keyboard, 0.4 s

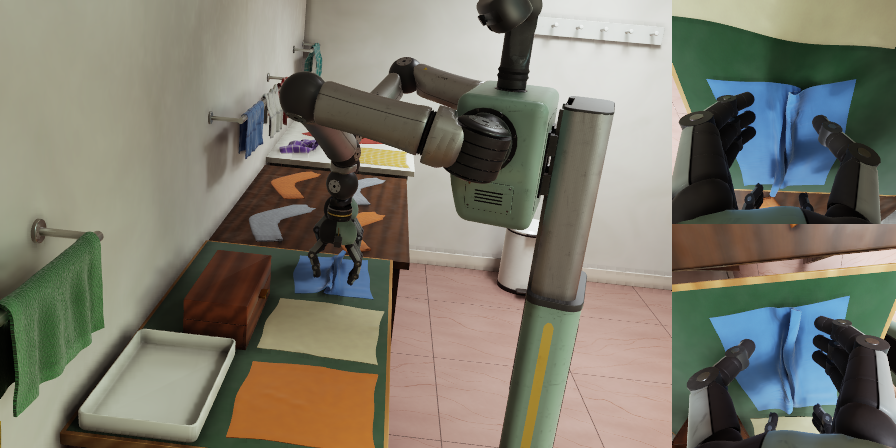R 59 685 1780, -1 100 -1, 100 1 -9, 68, tips 0 -44 145, 23 42 147, 0 42 147, -23 42 147. L 51 687 1603, 0 100 0, -100 0 9, 67, tips 0 43 145, 23 -42 147, 0 -41 147, -23 -42 147. Base. Camera 733, 3 33 94, 100 -8 0

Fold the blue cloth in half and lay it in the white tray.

R> f7 L> f6 x1
